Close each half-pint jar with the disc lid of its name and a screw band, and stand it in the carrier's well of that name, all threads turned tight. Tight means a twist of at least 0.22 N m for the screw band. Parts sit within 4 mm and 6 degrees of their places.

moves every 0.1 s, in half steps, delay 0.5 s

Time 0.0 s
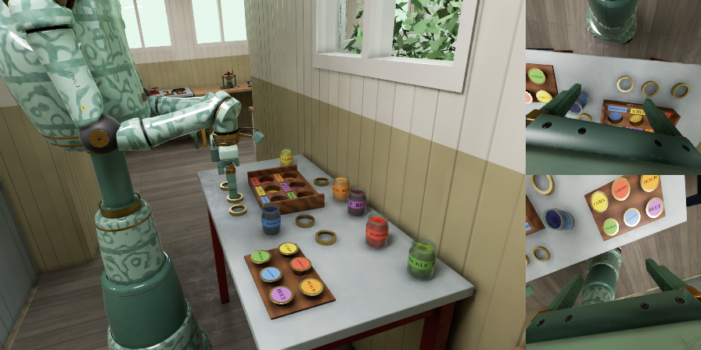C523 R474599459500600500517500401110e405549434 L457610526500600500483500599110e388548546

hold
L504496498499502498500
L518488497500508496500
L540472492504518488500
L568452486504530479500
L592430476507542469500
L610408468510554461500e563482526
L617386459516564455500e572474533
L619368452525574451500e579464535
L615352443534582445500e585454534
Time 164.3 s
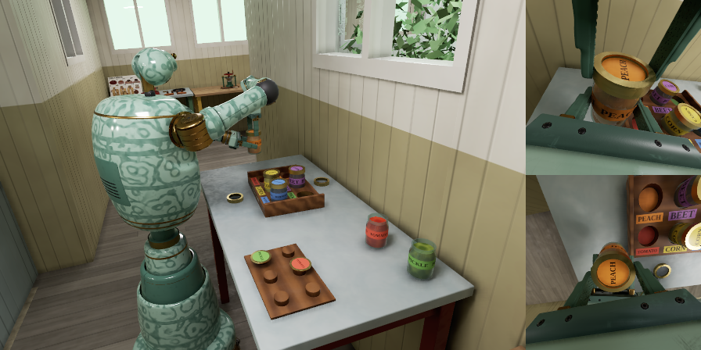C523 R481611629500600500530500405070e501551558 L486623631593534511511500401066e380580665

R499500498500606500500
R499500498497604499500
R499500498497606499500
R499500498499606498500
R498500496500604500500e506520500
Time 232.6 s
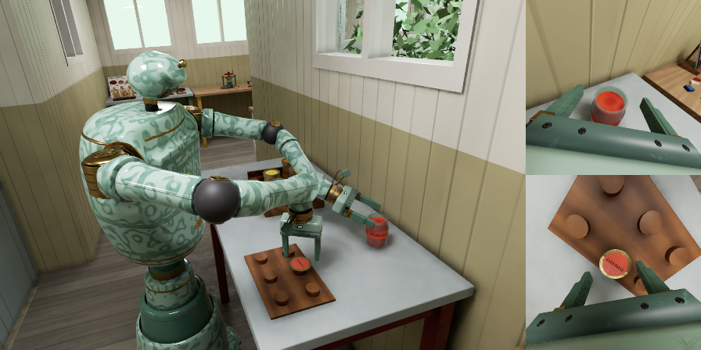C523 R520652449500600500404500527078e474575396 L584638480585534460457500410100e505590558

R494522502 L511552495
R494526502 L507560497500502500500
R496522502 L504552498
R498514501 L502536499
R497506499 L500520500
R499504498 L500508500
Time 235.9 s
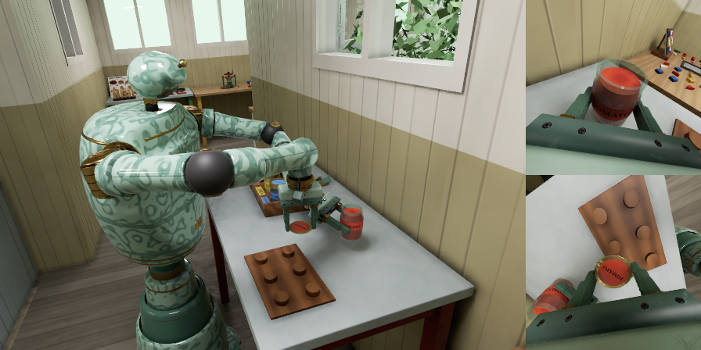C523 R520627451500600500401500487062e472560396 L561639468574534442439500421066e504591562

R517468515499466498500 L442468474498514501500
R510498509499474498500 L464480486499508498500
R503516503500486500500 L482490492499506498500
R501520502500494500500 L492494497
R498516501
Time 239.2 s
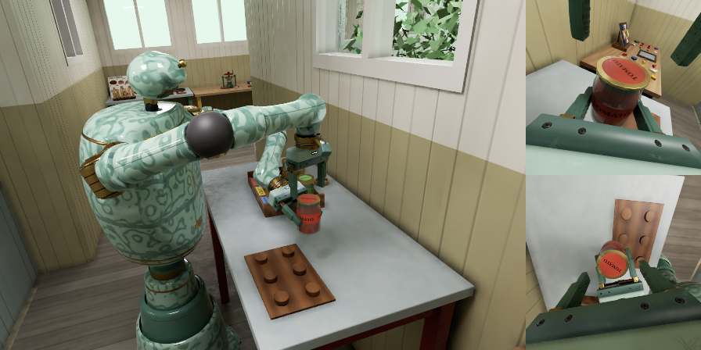C523 R526604456500600499420499440088e473545406 L529624454556534425420500440066e506582563

B501508525
B501510534
B501512542
B501515550
B501517556
B501519562
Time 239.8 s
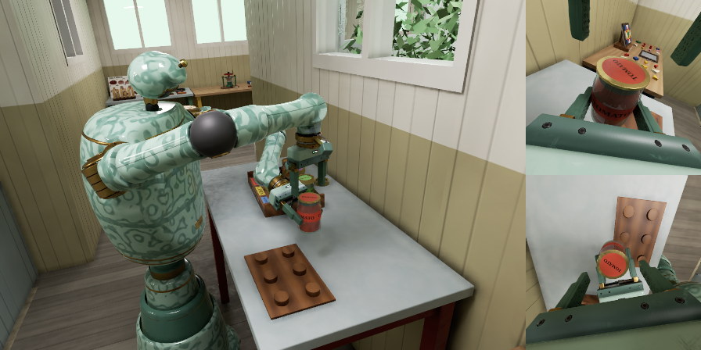C523 R527604460500600499421499438088e475545409 L530624457558534426421500438066e504582566

B501521569
B501523574
B501524578
B501524580
B501525583
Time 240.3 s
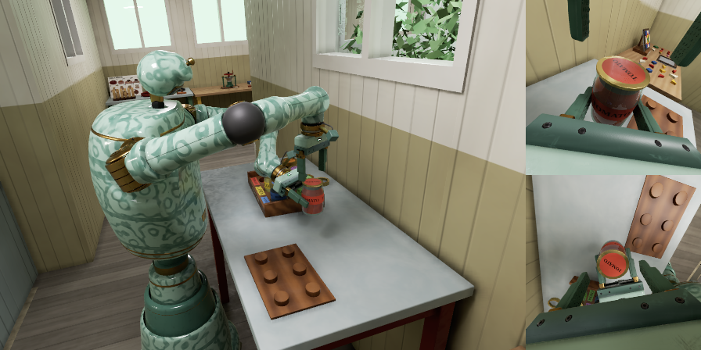C523 R533604487500600499432499426088e490545429 L536624485569534436432500427066e493582588

B501525584
B501526585
B501525584
B501525583
B501524580
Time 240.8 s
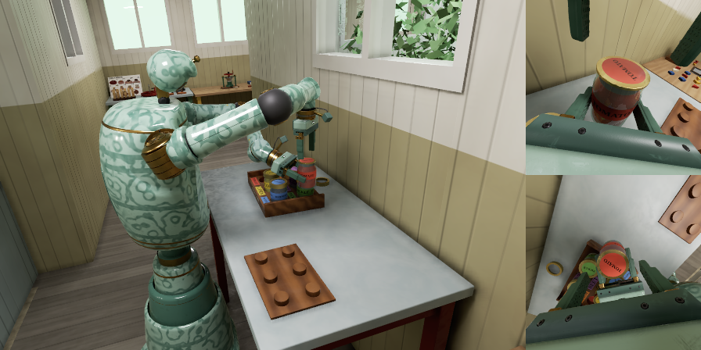C523 R532604535500600499455499411088e507545467 L536624534584534457454500411066e467582621

B502524578
B502522574
B501521569
B501519562
B501517556
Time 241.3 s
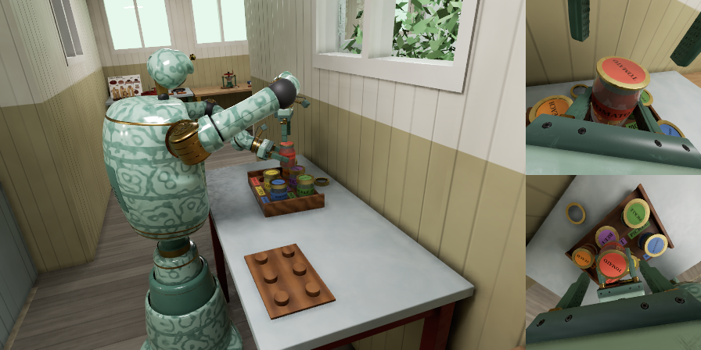C523 R516604586500600499484499401088e512545513 L520624586593534485484500401066e427582648

B501515549
B501513542
B501510534
B501507525
B500505516
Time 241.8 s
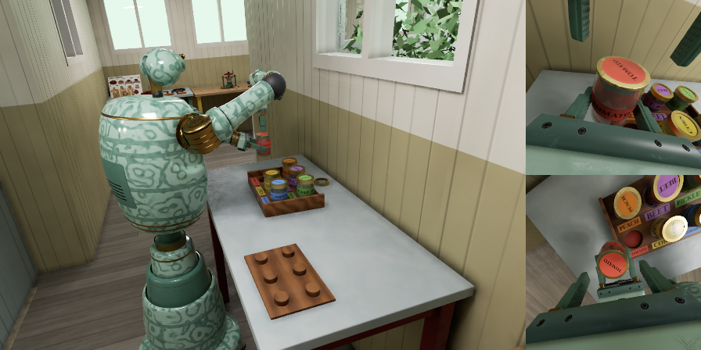C523 R490604624501600499511499401088e506545553 L494624625594534509510500401066e388582661

B500503508
hold
hold
hold
hold
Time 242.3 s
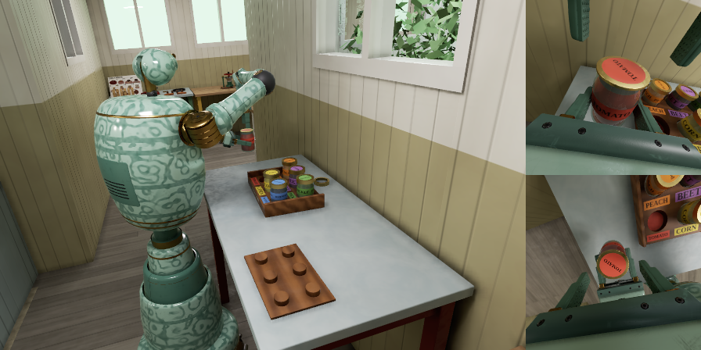C523 R472604641501600499525499403088e498545573 L476624643591534523524500403066e366582663

hold
R505490496500502500500
R517482489500504500500
R545490477500508500500
R570506465500512500500
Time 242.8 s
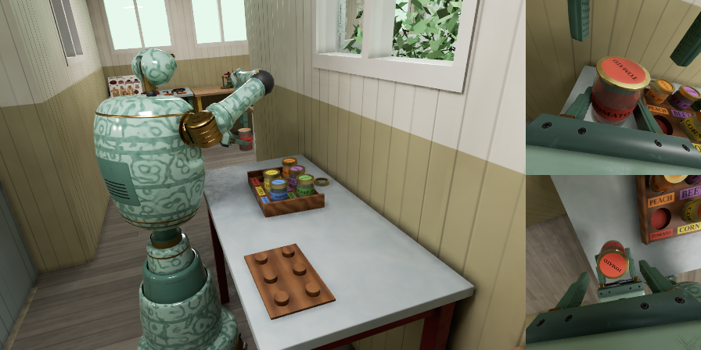C523 R470604643501600499526499403088e497545575 L474624645591534524526500403066e364582663

R586522456500514500500
R591532454500512500500
R591538454500512500500
R591542454500512500500
R591544454500512500500
R590544455500510500500
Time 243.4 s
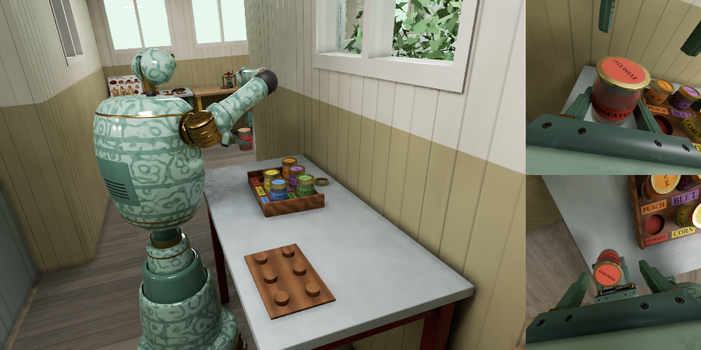C523 R479602639501600499521499402088e502544570 L474624645591534524526500403066e364582663

R588544456500510500500
R590544455499512498500
R590544457501512497500
R590544455500512500500
R590546457500512500500
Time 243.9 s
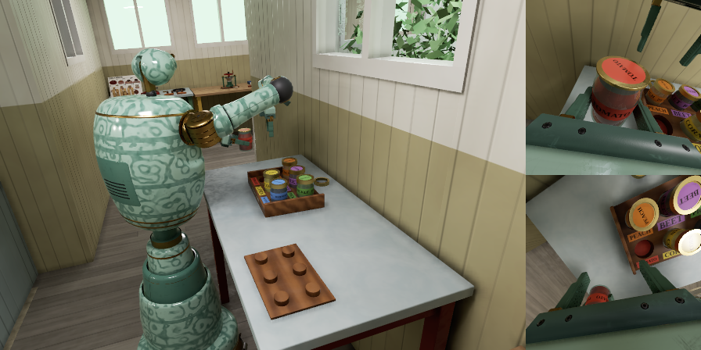C523 R504613627500600499510499400088e515550555 L474624645591534524526500403066e364582663

R589548458500510500500
R587552458501510497500
R584556457501512497500
R579564459501514497500
R572572464500514500500
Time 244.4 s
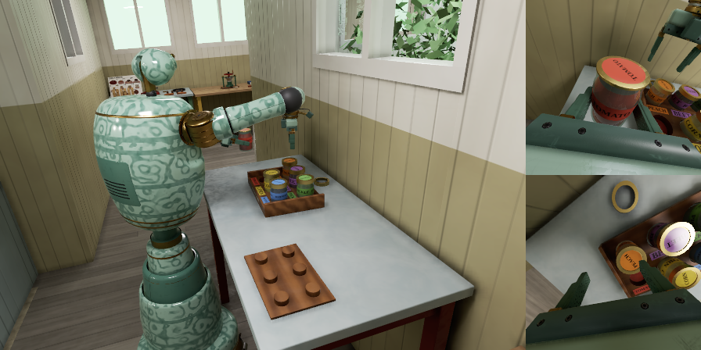C523 R528625616500600500499500400088e521558544 L474624645591534524526500403066e364582663

R552574474500512500500
R533570485501508497500
R514552492501506497500
R502532499
R498514501
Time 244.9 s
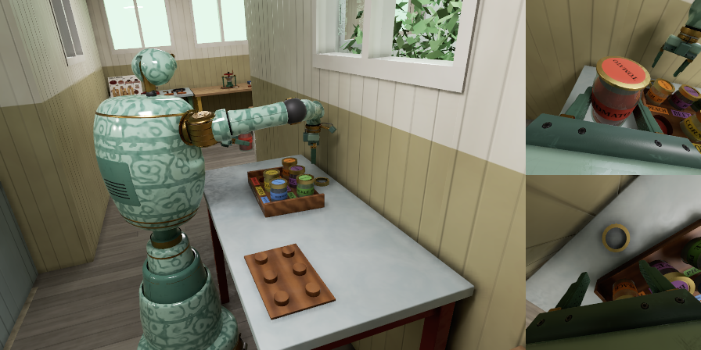C523 R551640605500600500489500401088e523567539 L474624645591534524526500403066e364582663

R498506501
hold
hold
hold
hold
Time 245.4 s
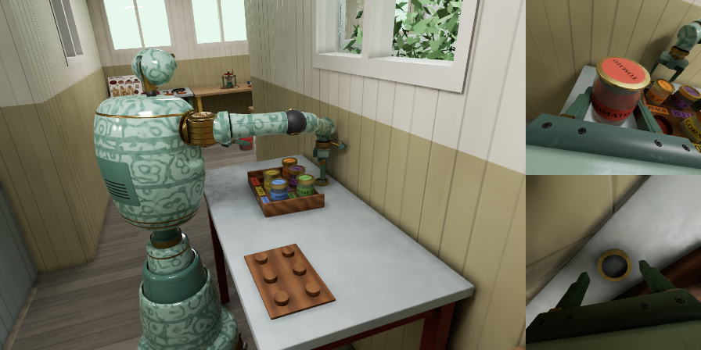C523 R559656601500600500481500402088e523577542 L474624645591534524526500403066e364582663

R497506497
R495516498
R492528497
R490534497
R493528499
R497516499
R500506500
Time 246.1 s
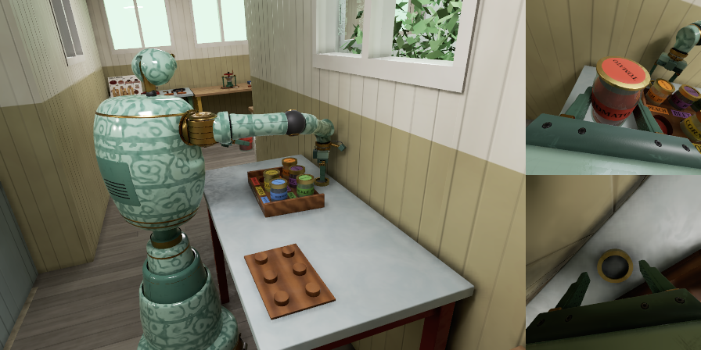C523 R559657601500600500481500402088e523578542 L474624645591534524526500403066e364582663

R500504500
hold
hold
R499498498500500500472
hold
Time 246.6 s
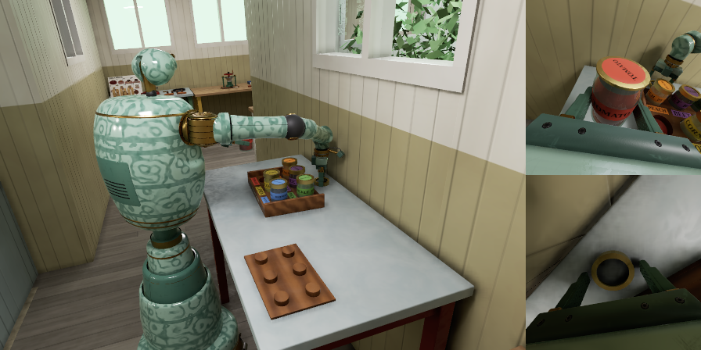C523 R557664601500600500481500402088e522581543 L474624645591534524526500403066e364582663

hold
hold
hold
hold
R497482499
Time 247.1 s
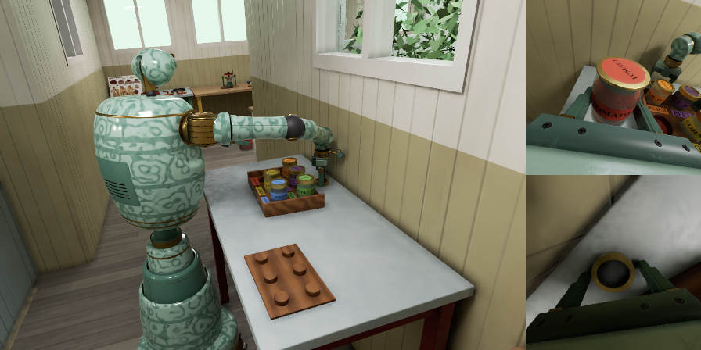C523 R557665601500600500481500402080e522582544 L474624645591534524526500403066e364582663

R498464501500498500500
R493434503502490499500
R485412506502482499500
R470398512502474499500
R456400520502472499500
R440406529502472499500
R429412533502472499500
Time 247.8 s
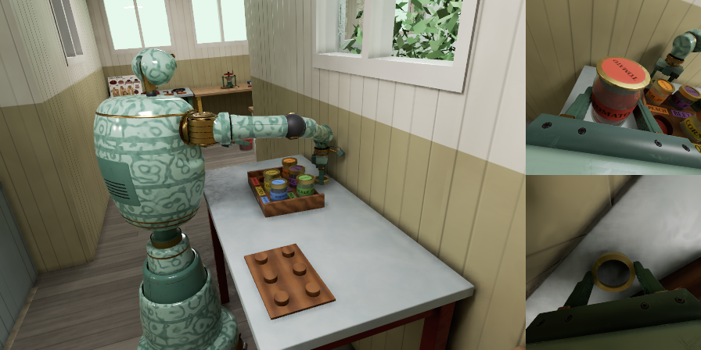C523 R557662601500600500482500402070e522580543 L474624645591534524526500403066e364582663

R420422537502474499500
R415432541502474499500
R411438542502474499500
R410442543503474501500
R408446544503476501500e482462531
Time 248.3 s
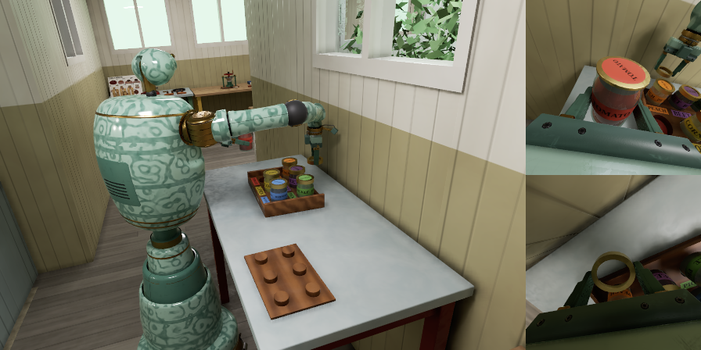C523 R549637605502600503504503400070e524566537 L474624645591534524526500403066e364582663

R406448545503476501500
R406448545504476498500
R406448545504476498500
R406448545503476501500
R406450545503476501500
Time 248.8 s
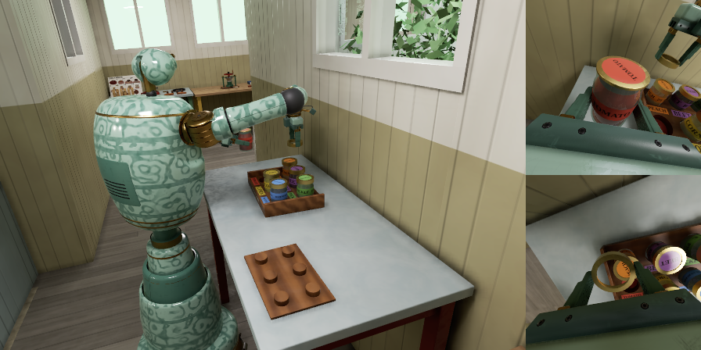C523 R527619616502600505528504404070e522556540 L474624645591534524526500403066e364582663

R404452545504474500500
R404458545504472500500
R404468545504470500500
R406482545504470500500
R427512534505472502500
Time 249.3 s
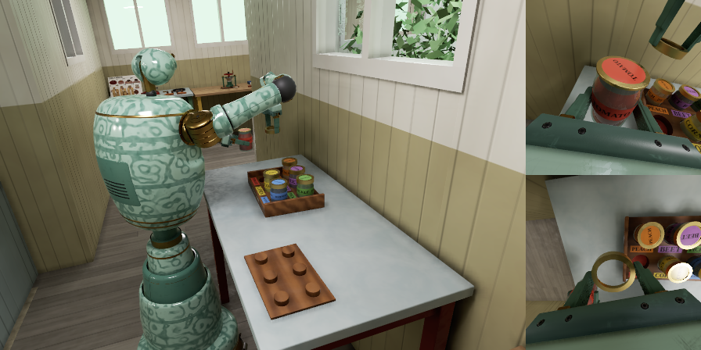C523 R502606628501600508548506412070e515547552 L474624645591534524526500403066e364582663

R454536521503476501500
R480540508503486501500
R494528500
R499516498
R501506497
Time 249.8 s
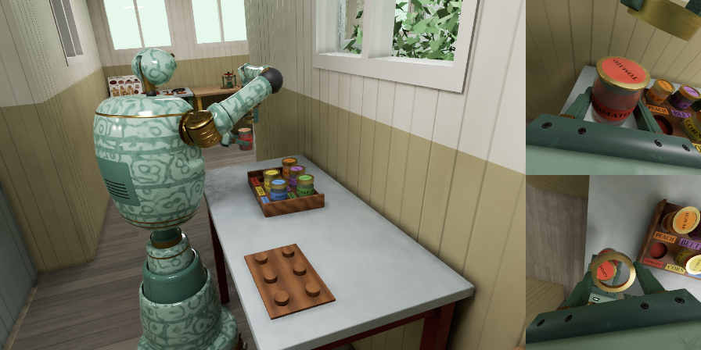C523 R477597640499599511569508428070e504542566 L474624645591534524526500403066e364582663

hold
hold
hold
R500504496497500499500
R501510493
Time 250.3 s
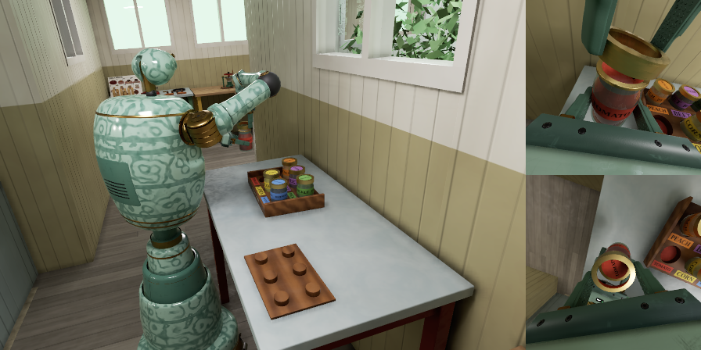C523 R471605643497599512576510436070e503546570 L474624645591534524526500403066e364582663

R500512494
R499510498
R498506501
R497502503
R498500505497500499500
R498500505495500498500
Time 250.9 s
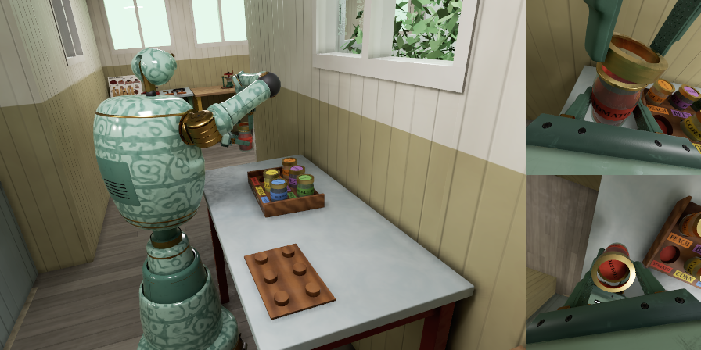C523 R471606642497599511576509436070e503547570 L474624645591534524526500403066e364582663

R498502501490500496500
R499506498485500495500
R498508496486500497500
R498510496491502499500
R500506496496514500500
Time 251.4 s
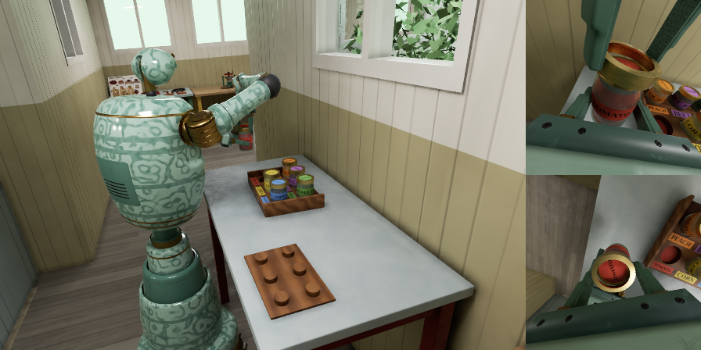C523 R471608643497599510576509436070e503548571 L474624645591534524526500403066e364582663

R499502498499534498500
R499500498499566498500
R499500498499594498500
R499500498500608500500
R500500496500610500500
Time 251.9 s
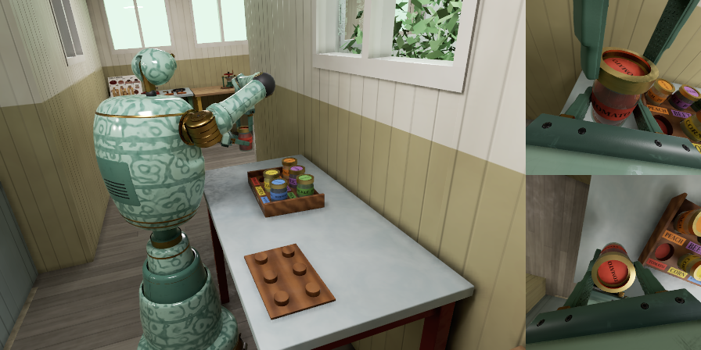C523 R471610643500600500576500435070e498547575 L474624645591534524526500403067e364582663

R498500496500610500500
R499502498500610500500
R499502498500610500500
R499500498500610500500
R499500498499610498500
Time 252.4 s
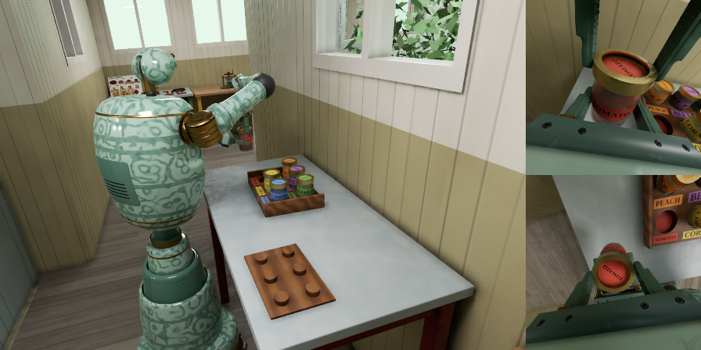C523 R471610643500600500522499402070e498548576 L474624645591534524526500403066e364582663

R499500498499610498500
R497502499500610500500
R499502498502610499500
R499502498501610497500
R499500498499612498500
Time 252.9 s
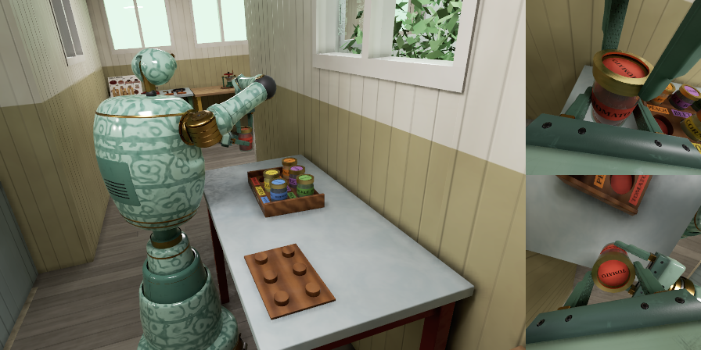C523 R471610643500600500429500430070e499550575 L474624645591534524526500403066e364581663

R500500500499612498500e502518504
R500502500499610498500
R500502500499610498500
R499502498501610497500
R499502498501610497500
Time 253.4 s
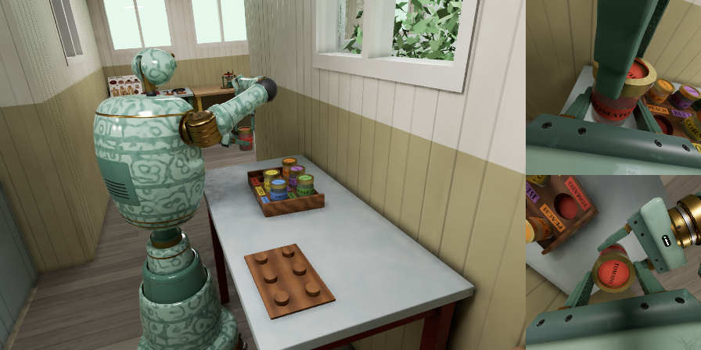C523 R471611642500600500402500522070e500552576 L474624645591534524526500403066e364582663

R502502499500610500500
R502500499500610500500
R502502499499610498500
R499502498499610498500
R499502498501606497500
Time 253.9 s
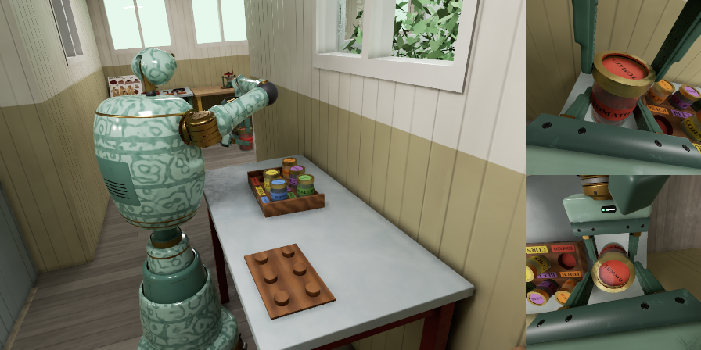C523 R470611643501600500467501594070e501556576 L474624645591534524526500403066e364581663

R501502497501590497500
R502502499500566500500
R502502499500536500500
hold
R499500498501502497500
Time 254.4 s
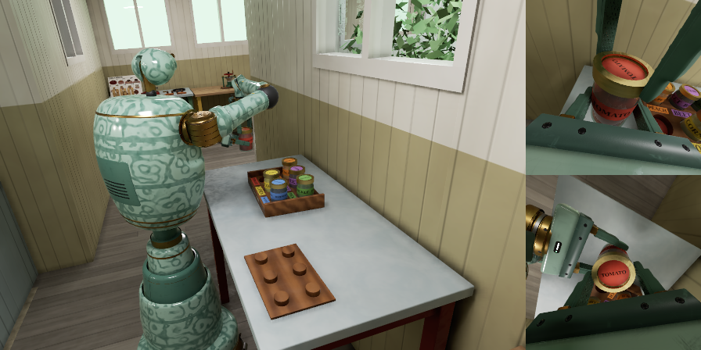C523 R470611643500600499562500578070e501559577 L474624645591534524526500403066e364581663

hold
hold
R499498498500500500500
hold
hold
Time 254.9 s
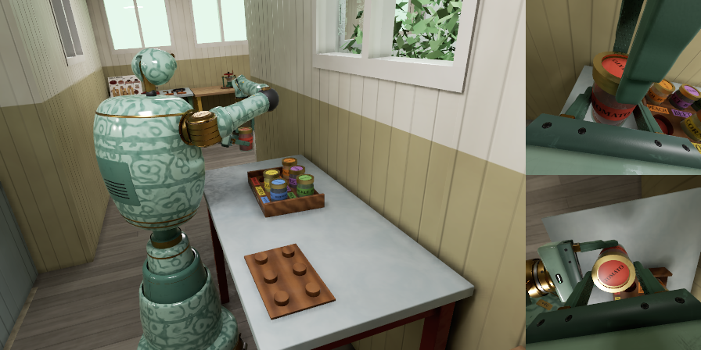C523 R471611643500600499592501538070e501561577 L474624645591534524526500403066e364581663

hold
R499498498500500500500
hold
hold
hold
R499498498500500500512
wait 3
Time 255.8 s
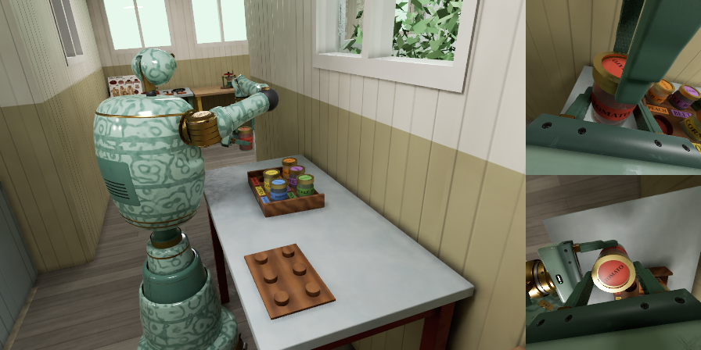C523 R470611643500600499593501537070e501561577 L474624645591534524526500403066e364581663

hold
R499500498502482499500
R499502498502460499500
R499502498500434500500
R499500498500412500500
R500498500502398499500
R499498498501396502500
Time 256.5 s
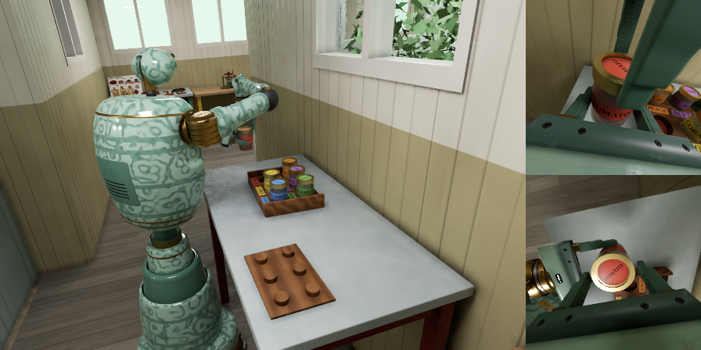C523 R471611643500600499593501537082e501561577 L474624645591534524526500403066e364582663

R499498498501396502500
R499498498501396502500
R497498499502394499500
R497498499502394499500
R499498498501394502500
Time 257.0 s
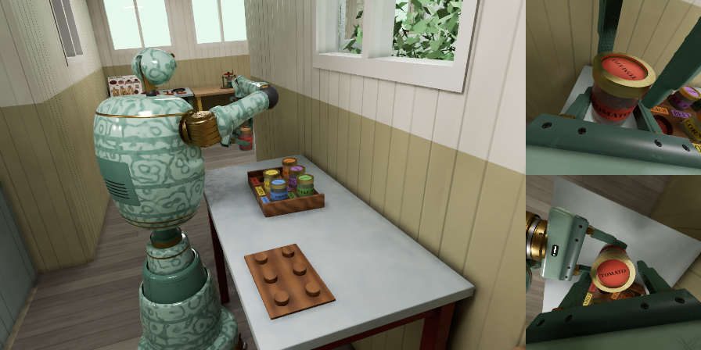C523 R471611643501600500552500585082e501559577 L474624645591534524526500403066e364582663

R499500498501394502500
R500498500500396500500
R499498498500396500500
R497498499501394502500
R499498498501396502500
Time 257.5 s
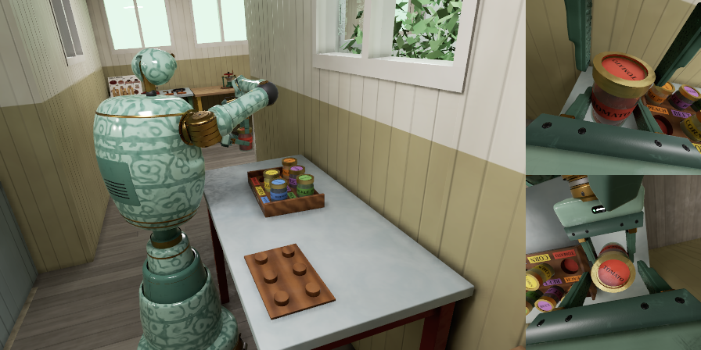C523 R470611643500600500460500592082e501555576 L474624645591534524526500403066e364582663

R500498500503408501500
R500498500503426501500
R499498498500452500500
hold
R499500498500496500500
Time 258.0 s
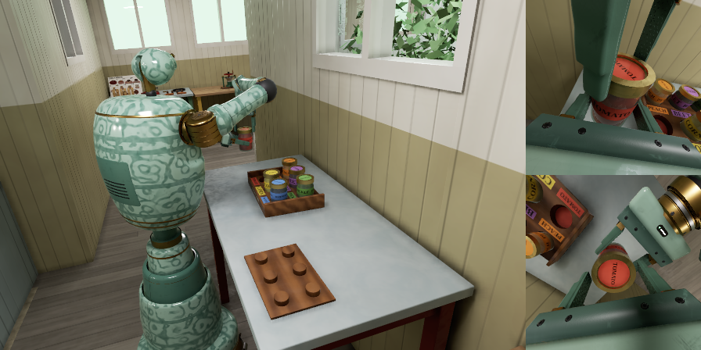C523 R470611643500600499402500519082e500552576 L474624645591534524526500403066e364582663

R499500498500500500482
hold
hold
hold
R499498498500500500492
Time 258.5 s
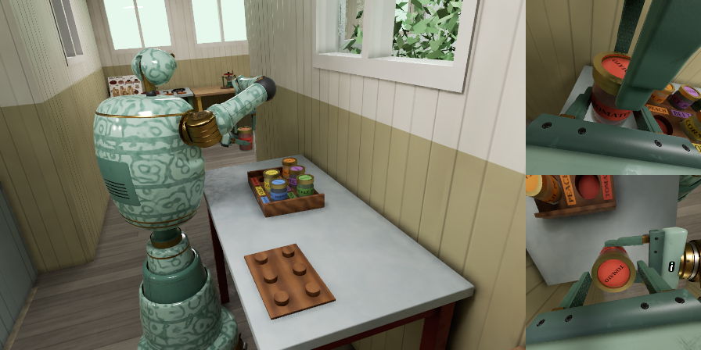C523 R471611643500600499407499464082e499551576 L474624645591534524526500403066e364582663

R499498498500514500500
R499498498500538500500
R499500498500566500500
R500500500499588498500
R500500500499602498500
R500498500499606498500
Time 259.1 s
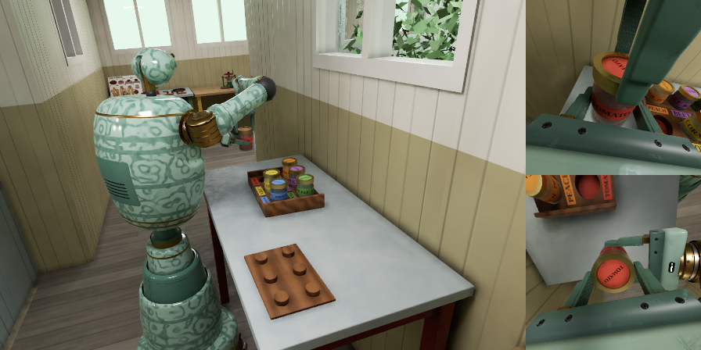C523 R471611643500600499406499465070e499551576 L474624645591534524526500403066e364582663

R499498498499606498500
R499500498499606498500
R499500498499606498500
R500500500499606498500e504518500
R499500498499606498500
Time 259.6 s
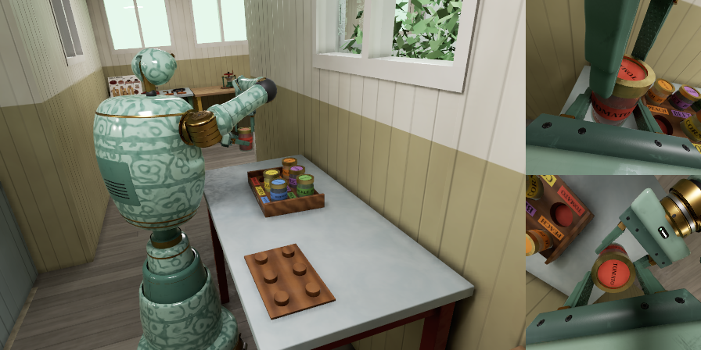C523 R471611643499600499406500535070e500553576 L474624645591534524526500403066e364582663

R499500498499604498500
R499500498499606498500
R499500498499606498500
R499500498499596498500
R499500498499580498500
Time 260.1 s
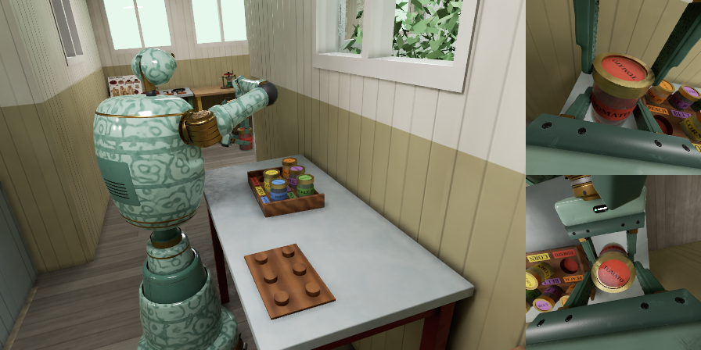C523 R471612643499600499476501597070e501556576 L474624645591534524526500403066e364581663

R499500498499560498500
R500500500499542498500
R500498500499530498500
R502498499502522499500
R501498497502516499500
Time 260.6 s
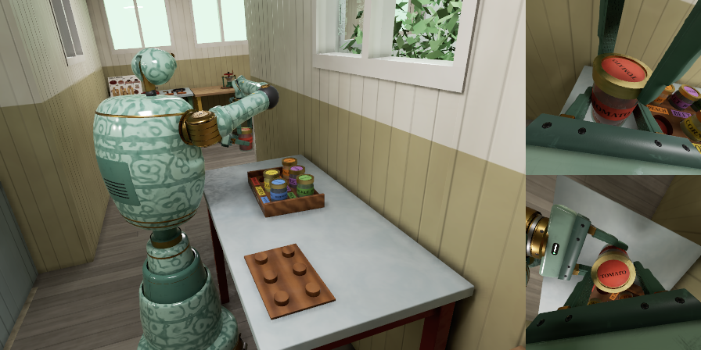C523 R470612643500600499562501578070e501559577 L474624645591534524526500403066e364582663

R501500497500512500500
R497500499500508500500
R498500501
hold
hold
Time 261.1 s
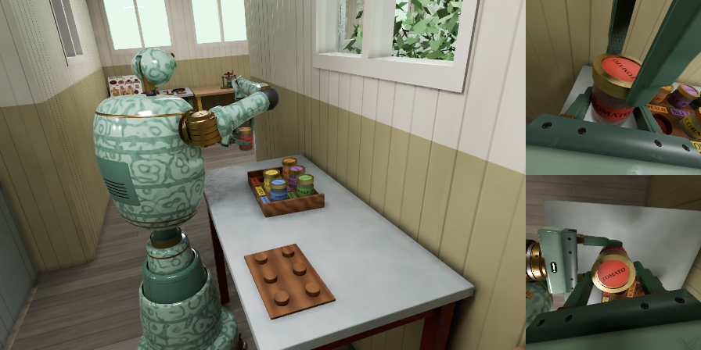C523 R471612643500600499582500557070e501560577 L474624645591534523524500403066e364581663

R499498498500504500490 L499498498500498500533
hold
hold
hold
L497500499
L488500496
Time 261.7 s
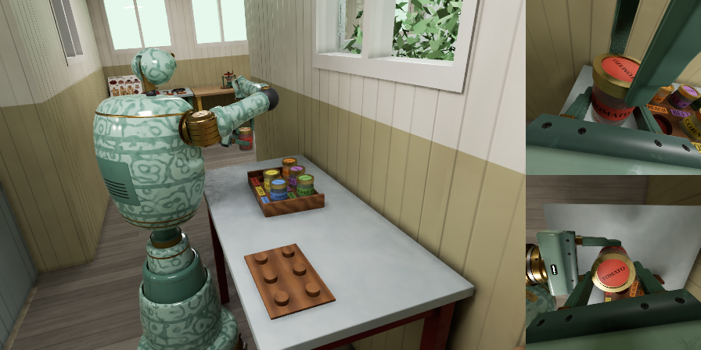C523 R471612643500600499584500554070e501561577 L474624645591534523525499403066e364581663

L475498493
L458498487
R500496496 L444498484
R507496484502498499500 L439498482
R517496467502494499500 L446500485
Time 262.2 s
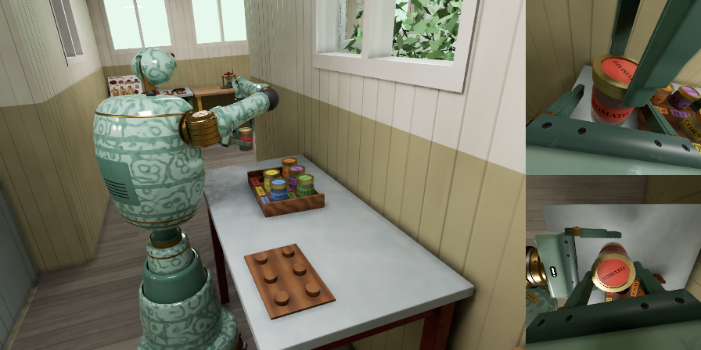C523 R471612643500600499585500553070e501561577 L474624645591534524526499403099e364581663

R533498439500492500500 L462500487
R546498417500490500500 L479498491
R554500405500488500500 L491498495
R554502400498488501500
R554506398498486501500
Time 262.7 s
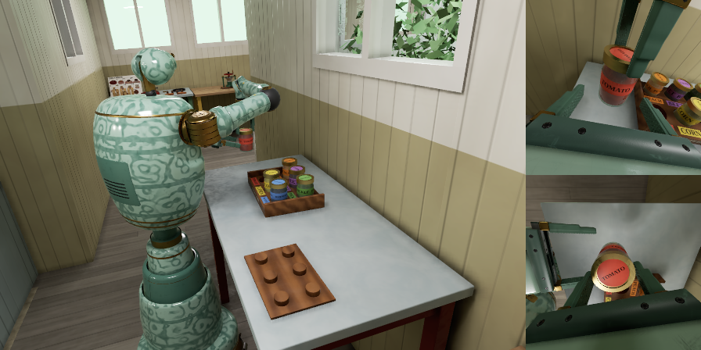C523 R472612641501600500584500554070e503561576 L461623641591534524526499403099e355582665

R553512403500486500500
R544522417500486500500
R532530440500490500500
R517530467498494501500
R506524489
